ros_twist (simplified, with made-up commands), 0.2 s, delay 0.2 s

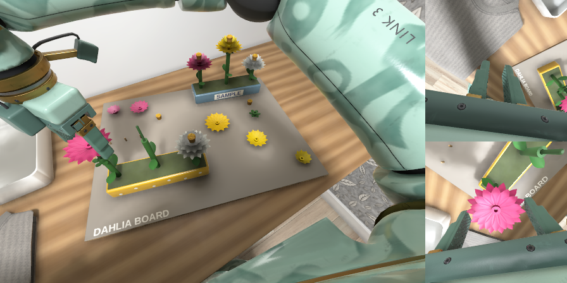R 457 105 969, 0 0 -100, -73 -68 0, 83. L 380 343 1031, 0 0 -100, 61 -79 0, 21. Base. Head -24 54. Camera 194 -29 1228, 54 -24 -81, -41 -91 0

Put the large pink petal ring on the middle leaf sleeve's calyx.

right_twist: {linear: {x: 0.001, y: 0.001, z: -0.029}, angular: {x: -0.02, y: -0.03, z: 0.00}}
right_gripper: {position: 0.080}
left_twist: {linear: {x: 0.000, y: 0.000, z: 0.000}, angular: {x: 0.00, y: 0.00, z: 0.00}}
left_gripper: {position: 0.021}
cmd_vel: {linear: {x: 0.000, y: 0.000}, angular: {z: 0.00}}
head: {pan: 0.00, tilt: 0.00}
